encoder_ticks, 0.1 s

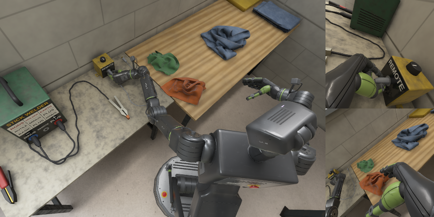R joints 56 40 -21 141 -108 89 -75, 363 -55 333, -3 84 -53, 99 -6 -15, 96, tips 15 -12 123, 21 106 124, 4 106 125, -13 107 122, -28 104 102. L joints 43 23 7 44 -54 -74 154, 552 663 50, 53 70 -47, 80 -60 0, 4, tips 12 -34 124, 15 -60 126, 7 -45 62, -11 -43 56, -22 -42 50. Torso joints 385. Base. Camera -176 404 1022, 47 -8 -88, 8 -99 13
2686,2498,1811,3655,824,3062,1200,96,15,-12,123,21,106,124,4,106,125,-13,107,122,-28,104,102,2540,2314,2124,2553,1428,1202,3805,4,12,-34,124,15,-60,126,7,-45,62,-11,-43,56,-22,-42,50,385,0,0,2048

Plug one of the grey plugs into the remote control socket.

2685,2500,1812,3656,825,3062,1199,96,15,-12,123,21,106,124,4,106,125,-13,107,122,-28,104,102,2540,2313,2124,2556,1429,1200,3803,0,18,-61,113,22,-31,112,6,-45,63,-11,-43,56,-21,-41,51,385,0,0,2048
